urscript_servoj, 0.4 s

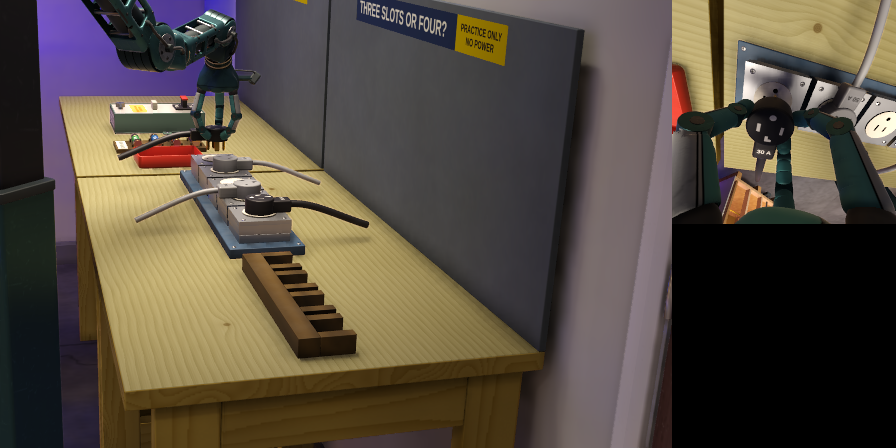R joints -5 40 61 17 -67 153, 640 73 126, -4 -1 -100, -87 -50 4, 41, tips 0 -47 152, 16 9 151, -19 11 152. Torso joints 811. Base. Camera -1113 -1110 568, 86 43 -29, 46 -89 5
servoj([-0.0807, 0.6975, 1.0571, 0.2924, -1.1664, 2.6731])
rq_move(183)
set_thumb([0.000, -0.047, 0.152])
set_index([0.016, 0.009, 0.151])
set_middle([-0.019, 0.011, 0.152])
set_torso([0.811])
set_base([0.000, 0.000, 0.0000])

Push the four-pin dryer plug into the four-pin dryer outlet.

servoj([-0.0809, 0.7037, 0.9873, 0.3028, -1.1058, 2.6534])
rq_move(209)
set_thumb([0.000, -0.009, 0.139])
set_index([-0.015, -0.016, 0.125])
set_middle([0.015, -0.014, 0.123])
set_base([0.000, 0.000, -0.0001])
